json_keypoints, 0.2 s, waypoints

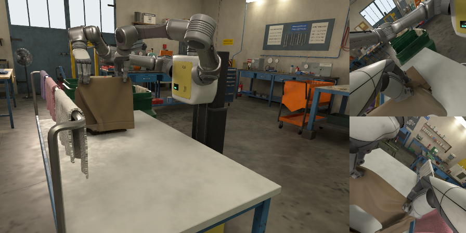R 691 74 1098, 0 1 -100, 5 100 1, 1, tips 18 46 133, 18 65 136, 6 62 136, -11 56 132. L 516 82 1099, 0 0 -100, 5 100 0, 1, tips 17 -42 135, 26 -58 136, 5 -59 136, -11 -54 130. Base. Camera 880 1209 1236, -49 -83 -26, -86 50 4
{"right": {"points": [691.0, 73.6, 1217.7, 690.9, 63.6, 1097.6, 691.9, 85.1, 1097.8], "thumb": [17.8, 45.7, 133.0], "index": [17.8, 64.6, 136.0], "middle": [6.0, 62.0, 135.9], "ring": [-10.9, 55.9, 131.6]}, "left": {"points": [516.0, 82.2, 1219.1, 516.0, 92.7, 1099.1, 515.0, 71.9, 1099.1], "thumb": [17.0, -41.7, 134.7], "index": [26.3, -58.4, 136.5], "middle": [5.2, -59.1, 136.1], "ring": [-10.7, -53.5, 130.1]}, "base": [0.0, 0.0, 0.000]}

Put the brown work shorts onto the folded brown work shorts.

{"right": {"points": [698.3, 62.3, 1212.6, 698.8, 52.9, 1092.5, 698.4, 72.9, 1092.6], "thumb": [21.6, 77.1, 116.0], "index": [20.9, 40.2, 125.7], "middle": [6.0, 48.9, 129.7], "ring": [-10.9, 55.6, 131.1]}, "left": {"points": [521.4, 58.5, 1213.6, 521.4, 68.5, 1093.6, 522.0, 48.5, 1093.6], "thumb": [22.0, -80.6, 114.2], "index": [19.9, -34.2, 124.6], "middle": [5.4, -45.9, 129.3], "ring": [-10.7, -51.1, 129.0]}, "base": [0.0, -0.2, 0.000]}
